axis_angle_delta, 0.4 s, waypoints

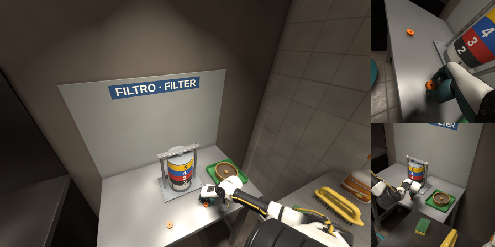R 320 -417 18, 0 0 -100, 87 49 0, 9, tips 15 30 124, 16 65 125, 6 44 72, -10 40 63, -21 39 57. Base. Camera 60 -63 790, 66 -54 -52, -63 -78 0

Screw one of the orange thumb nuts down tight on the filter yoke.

position: 0.3 -0.1 2.3; rotation: 0.05 -0.02 1.00 1.5; gripper: 0.0; thumb: 0.2 2.0 -0.6; index: 0.3 -1.8 -0.6; middle: 0.0 0.0 -0.5; ring: 0.0 0.0 -0.5; little: 0.0 0.1 -0.4
base: 0.0 0.0 0.0
